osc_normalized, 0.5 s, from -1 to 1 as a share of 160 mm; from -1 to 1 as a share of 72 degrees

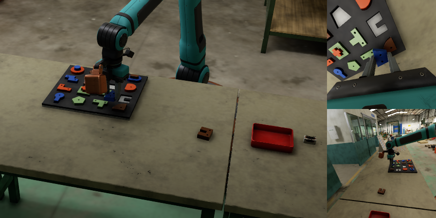R 698 -299 74, 0 0 -100, 41 91 0, 33. Camera 2238 -70 1040, -84 -2 -55, -7 100 6

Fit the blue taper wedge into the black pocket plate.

[-0.276, -0.056, -0.002, 0.000, -0.002, 0.438, 0.58]
